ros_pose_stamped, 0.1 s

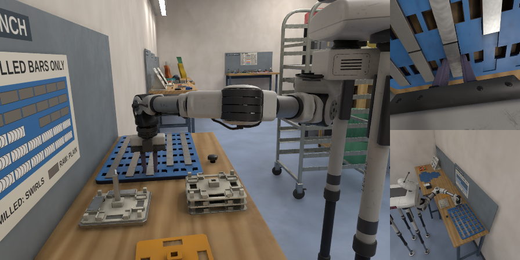R 771 78 21, 0 0 -100, -96 -27 0, 24. Base. Camera 462 926 377, 17 -95 -24, -99 -17 -3
pose: {position: {x: 0.7712, y: 0.0779, z: 0.0206}, orientation: {x: -0.796, y: 0.605, z: 0.002, w: 0.001}}
gripper: {position: 0.0243}
base: {forward: 0.0000, left: 0.0000, turn_left: 0.000}

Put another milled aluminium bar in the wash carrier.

pose: {position: {x: 0.7710, y: 0.0784, z: 0.0316}, orientation: {x: -0.796, y: 0.605, z: 0.002, w: 0.001}}
gripper: {position: 0.0162}
